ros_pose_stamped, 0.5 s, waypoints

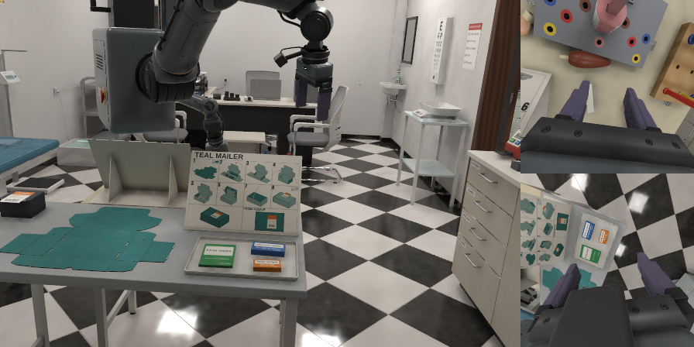R 374 -359 517, 12 19 -97, 2 -98 -19, 94. L 457 493 119, 21 8 -97, 91 -38 17, 56. Base. Camera -249 -1339 681, 43 86 -28, 90 -43 4
right_pose: {position: {x: 0.3739, y: -0.3586, z: 0.5166}, orientation: {x: -0.993, y: -0.004, z: -0.063, w: 0.096}}
right_gripper: {position: 0.0940}
left_pose: {position: {x: 0.4573, y: 0.4928, z: 0.1192}, orientation: {x: 0.822, y: 0.558, z: 0.110, w: 0.028}}
left_gripper: {position: 0.0556}
base: {forward: 0.0000, left: 0.0000, turn_left: 0.000}

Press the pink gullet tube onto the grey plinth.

right_pose: {position: {x: 0.3742, y: -0.3587, z: 0.5165}, orientation: {x: -0.993, y: -0.004, z: -0.063, w: 0.096}}
left_pose: {position: {x: 0.5045, y: 0.3952, z: 0.1123}, orientation: {x: 0.708, y: 0.684, z: -0.109, w: 0.142}}
left_gripper: {position: 0.0376}
